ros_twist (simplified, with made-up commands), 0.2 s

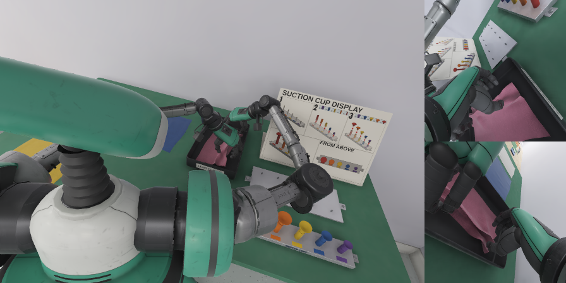R 593 -361 53, 26 -9 -96, 34 94 1, 40, tips 15 19 124, 21 74 125, 4 74 125, -13 74 122, -27 76 109. L 445 -307 52, 20 -6 -98, 34 94 1, 40, tips 15 -19 124, 21 -74 125, 4 -74 125, -12 -75 121, -28 -77 109. Base. Camera -121 -163 619, 74 -11 -67, -4 -99 11

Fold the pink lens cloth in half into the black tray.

right_twist: {linear: {x: 0.008, y: 0.028, z: 0.073}, angular: {x: 0.00, y: 0.00, z: 0.04}}
right_gripper: {position: 0.040}
right_thumb: {thumb_x: 0.000, thumb_y: 0.000, thumb_z: 0.000}
right_index: {index_x: 0.000, index_y: 0.000, index_z: 0.000}
right_middle: {middle_x: 0.000, middle_y: 0.000, middle_z: 0.000}
right_ring: {ring_x: 0.000, ring_y: 0.000, ring_z: 0.000}
right_little: {little_x: 0.000, little_y: 0.000, little_z: 0.000}
left_twist: {linear: {x: 0.004, y: 0.024, z: 0.076}, angular: {x: 0.00, y: 0.00, z: 0.00}}
left_gripper: {position: 0.040}
left_thumb: {thumb_x: 0.000, thumb_y: 0.000, thumb_z: 0.000}
left_index: {index_x: 0.000, index_y: 0.000, index_z: 0.000}
left_middle: {middle_x: 0.000, middle_y: 0.000, middle_z: 0.000}
left_ring: {ring_x: 0.000, ring_y: 0.000, ring_z: 0.000}
left_little: {little_x: 0.000, little_y: 0.000, little_z: 0.000}
cmd_vel: {linear: {x: 0.000, y: 0.000}, angular: {z: 0.00}}
